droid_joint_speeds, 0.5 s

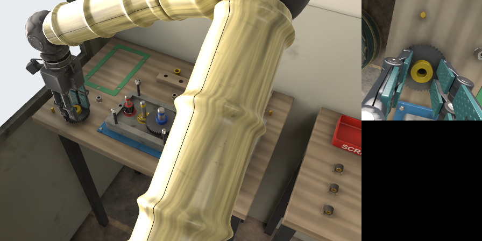R joints 119 14 58 107 -67 -62 4, 640 92 43, -1 -1 -100, 97 -26 0, 36. Torso joints 536. Camera 116 -295 707, 62 12 -77, 20 -98 0

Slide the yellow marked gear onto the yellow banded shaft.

[0.00, 0.00, 0.00, 0.00, 0.00, 0.00, 0.00, 1.00, -0.001]
